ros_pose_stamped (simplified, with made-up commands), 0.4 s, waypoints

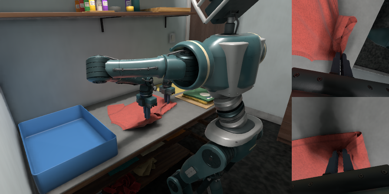R 477 -85 19, -1 -1 -100, -99 -12 1, 13. L 294 233 97, 0 -1 -100, -99 -12 0, 4. Base. Camera -380 723 570, 74 -54 -40, -60 -80 -4
right_pose: {position: {x: 0.4774, y: -0.0854, z: 0.0194}, orientation: {x: 0.748, y: -0.664, z: 0.000, w: 0.009}}
right_gripper: {position: 0.0131}
left_pose: {position: {x: 0.2941, y: 0.2331, z: 0.0971}, orientation: {x: 0.747, y: -0.665, z: 0.003, w: 0.004}}
left_gripper: {position: 0.0042}
base: {forward: 0.0000, left: 0.0000, turn_left: 0.000}

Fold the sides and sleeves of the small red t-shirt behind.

right_pose: {position: {x: 0.4760, y: -0.0860, z: 0.0194}, orientation: {x: 0.747, y: -0.664, z: 0.000, w: 0.010}}
right_gripper: {position: 0.0091}
left_gripper: {position: 0.0064}
base: {forward: 0.0001, left: 0.0000, turn_left: 0.000}
